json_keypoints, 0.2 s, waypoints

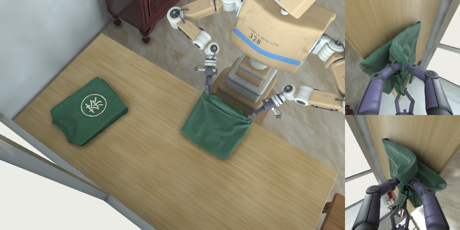R 452 -122 861, 74 43 -52, -57 0 -82, 1, tips 0 -11 144, 0 7 144. L 451 126 862, 74 -42 -52, 57 1 82, 1, tips 0 11 145, 0 -7 144. Base. Camera 1112 95 2117, -33 -22 -92, -57 82 1
{"right": {"points": [363.3, -174.4, 923.1, 458.1, -122.5, 869.9, 445.8, -122.5, 852.3], "thumb": [0.0, -10.8, 144.1], "index": [0.0, 7.2, 143.7]}, "left": {"points": [361.4, 176.6, 923.7, 456.6, 125.8, 870.1, 444.7, 125.7, 853.0], "thumb": [0.0, 10.9, 144.5], "index": [0.0, -6.5, 144.1]}, "base": [0.0, 0.0, 0.000]}

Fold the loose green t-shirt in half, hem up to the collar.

{"right": {"points": [344.3, -176.8, 899.2, 440.4, -124.1, 849.3, 429.6, -124.0, 832.5], "thumb": [0.0, 8.9, 133.4], "index": [0.0, -20.0, 127.6]}, "left": {"points": [343.3, 178.3, 900.0, 439.7, 126.7, 849.5, 428.8, 126.5, 832.8], "thumb": [0.0, -9.7, 133.3], "index": [0.0, 21.8, 126.8]}, "base": [-1.0, 0.0, 0.000]}
